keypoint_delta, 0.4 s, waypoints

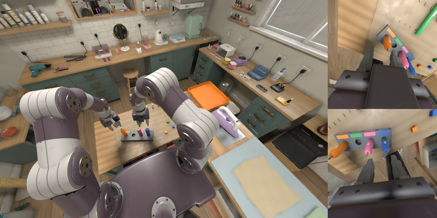R -134 648 345, 3 99 -14, 99 -1 12, 44. L -321 658 332, -1 100 0, 79 1 61, 44. Base. Camera 868, 0 81 59, 100 0 0

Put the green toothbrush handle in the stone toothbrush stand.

R593478506499502560484501481 L557552591505499495496500508 B500500500
